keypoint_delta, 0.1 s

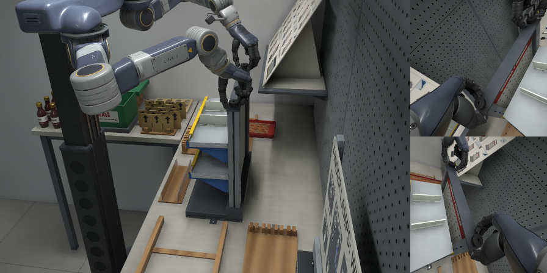R 65 502 1080, 0 100 0, 84 0 55, 37, tips 15 21 125, 23 73 125, 6 73 125, -10 41 66, -21 39 60. L 122 502 1395, -1 100 0, -80 -1 60, 38, tips 15 -21 124, 24 -73 126, 6 -73 126, -10 -41 65, -22 -39 59. Base. Camera 912, -2 50 87, 100 4 0

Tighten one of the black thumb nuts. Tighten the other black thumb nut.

R501500499512501480486501518t501500499i500500500m500500500r500500500l500500500 L501500499490499479509499519t500500500i500500500m500500500r500500500l500500500 B500500500
